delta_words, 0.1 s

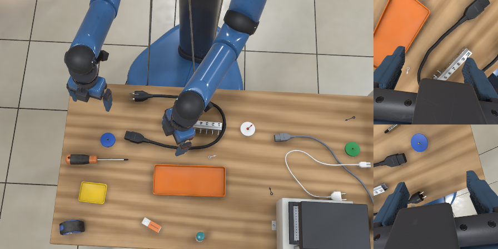R -273 1272 475, -4 99 -13, -95 0 30, 94. L -28 1300 372, -20 98 -9, -39 0 92, 94. Base. Camera 1463, 1 95 30, 100 -1 0

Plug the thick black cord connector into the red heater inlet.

R right 0 L left 43 down 21 away 12 tipnear 1 cw 13 tipleft 3 close 40 B500500500
